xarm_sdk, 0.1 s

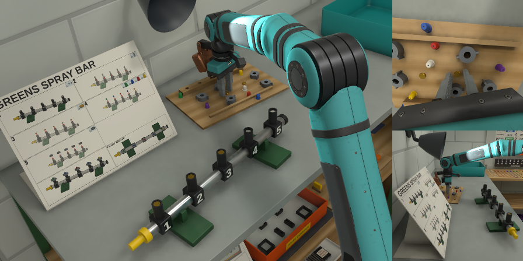R 891 -147 24, 0 0 -100, -35 94 0, 27. Base. Camera -133 446 782, 72 -33 -61, -49 -87 -10
arm.set_servo_cartesian([890.8, -147.2, 23.8, -180.0, -0.2, -159.6])
arm.set_gripper_position(207)
base.move(0.0, 0.0, 0.0)

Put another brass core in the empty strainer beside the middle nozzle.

arm.set_servo_cartesian([890.4, -147.2, 23.3, -180.0, -0.2, -159.6])
arm.set_gripper_position(99)
base.move(-0.1, 0.1, 0.0)
